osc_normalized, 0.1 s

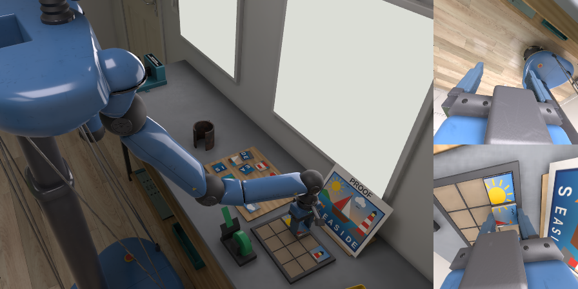R 548 -459 37, 0 0 -100, 99 -10 0, 49. L 173 561 -4, 0 1 -100, 26 -97 -1, 94. Base. Camera -151 -965 1092, 43 63 -64, 83 -56 1

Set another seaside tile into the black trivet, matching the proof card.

[0.001, 0.000, -0.018, 0.000, 0.000, 0.000, 0.00, 0.000, 0.000, 0.000, 0.000, 0.000, 0.000, -1.00, 0.000, 0.000, 0.000]
